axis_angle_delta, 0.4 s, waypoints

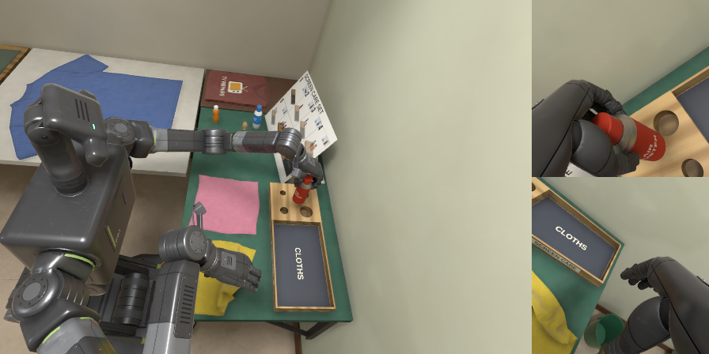R 384 -134 255, 0 0 -100, 100 0 0, 96, tips 15 -12 123, 21 106 124, 4 106 125, -13 107 122, -28 104 102. L 644 230 171, 0 0 -100, -100 -1 0, 41, tips 15 -16 124, 21 -72 125, 3 -71 125, -12 -65 122, -27 -87 110. Base. Camera 348 -402 1002, 14 61 -78, 99 -3 15

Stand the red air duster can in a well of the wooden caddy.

right position: 0.0 -0.1 0.0; rotation: -0.06 0.99 -0.12 0.2
left position: 3.7 -3.8 -1.3; rotation: 0.01 0.03 -1.00 2.0; gripper: 2.7; thumb: 0.2 -1.9 -0.3; index: 0.0 1.3 -0.3; middle: 0.0 0.6 -0.2; ring: 0.0 -0.1 0.0; little: -0.1 -0.2 0.0
base: 0.1 0.0 0.0
